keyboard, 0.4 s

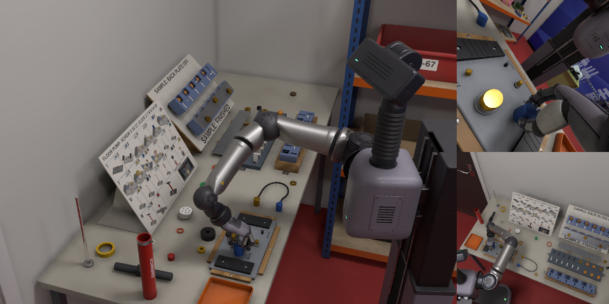R 35 1081 1200, -1 100 0, 99 0 -14, 23, tips 13 21 104, 20 56 105, 5 57 105, -8 36 47. Base. Camera 1126, 0 53 85, 100 0 0

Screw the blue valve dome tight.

> w1 e45 x15
